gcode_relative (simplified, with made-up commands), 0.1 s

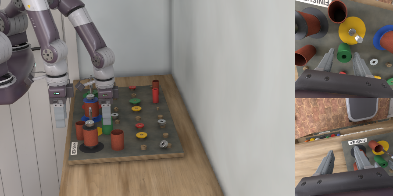R 270 -296 162, 0 0 -100, 0 100 0, 55. L 411 -132 80, 0 0 -100, -1 100 0, 53. Base. Camera 428 -1650 798, 8 92 -39, 100 -10 -2

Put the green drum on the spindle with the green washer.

T2 G91 G1 X-0.7 Y0.1 Z-4.5
